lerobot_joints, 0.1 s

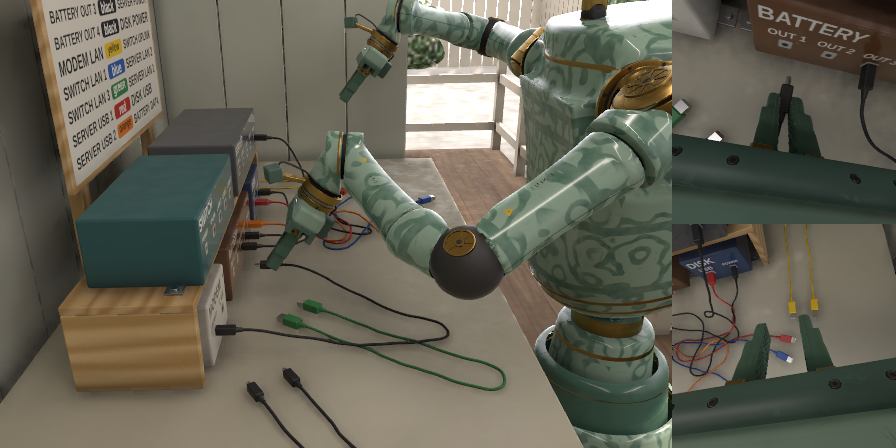R joints 143 89 -116 128 103 -87 66, 480 -394 1047, 60 1 -80, 1 -100 -1, 31. L joints 67 20 -61 97 64 -110 95, 610 89 872, 56 1 -83, 1 -100 -1, 11. Torso joints 258. Base. Camera 508 1023 1324, 0 -92 -39, -100 1 -2
{"right_j1.pos": 143.4, "right_j2.pos": 89.0, "right_j3.pos": -116.2, "right_j4.pos": 127.8, "right_j5.pos": 103.0, "right_j6.pos": -87.3, "right_j7.pos": 66.1, "right_grip.pos": 28, "left_j1.pos": 66.9, "left_j2.pos": 20.5, "left_j3.pos": -61.5, "left_j4.pos": 96.9, "left_j5.pos": 63.8, "left_j6.pos": -110.1, "left_j7.pos": 94.7, "left_grip.pos": 10, "t1.pos": 257.7, "forward.pos": 0.0, "left.pos": 0.0, "turn_left.pos": 0.0}

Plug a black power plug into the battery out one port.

{"right_j1.pos": 143.4, "right_j2.pos": 89.1, "right_j3.pos": -116.2, "right_j4.pos": 127.8, "right_j5.pos": 103.0, "right_j6.pos": -87.2, "right_j7.pos": 66.0, "right_grip.pos": 28, "left_j1.pos": 66.7, "left_j2.pos": 20.4, "left_j3.pos": -61.5, "left_j4.pos": 94.8, "left_j5.pos": 62.1, "left_j6.pos": -107.0, "left_j7.pos": 92.3, "left_grip.pos": 0, "t1.pos": 257.8, "forward.pos": 0.2, "left.pos": 0.0, "turn_left.pos": 0.0}
